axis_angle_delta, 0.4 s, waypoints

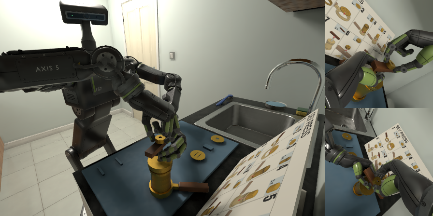R 552 -199 196, 0 0 -100, 87 49 0, 21, tips 15 28 124, 24 63 125, 6 64 125, -10 40 65, -21 39 58. L 554 -202 142, -8 -99 -15, -100 8 -1, 5, tips 16 -35 124, 24 -54 124, 7 -55 124, -11 -43 56, -22 -41 51. Base. Camera 743 -488 420, -49 79 -37, 85 52 -3

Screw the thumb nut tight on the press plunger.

right position: -0.1 0.0 0.1; rotation: 0.01 0.02 -1.00 8.3; gripper: 0.5; thumb: 0.2 1.6 -0.5; index: -0.1 -0.7 -0.2; middle: -0.1 -0.7 -0.2; ring: 0.0 0.0 -0.4; little: 0.1 0.1 -0.4
left position: -0.1 -0.1 0.0; rotation: -0.81 0.57 0.12 0.5; gripper: 0.0; thumb: 0.1 -1.8 -0.6; index: -0.1 0.5 -0.2; middle: -0.1 1.1 -0.6; ring: 0.0 0.0 0.0; little: 0.1 0.0 0.0
base: 0.0 0.0 0.0
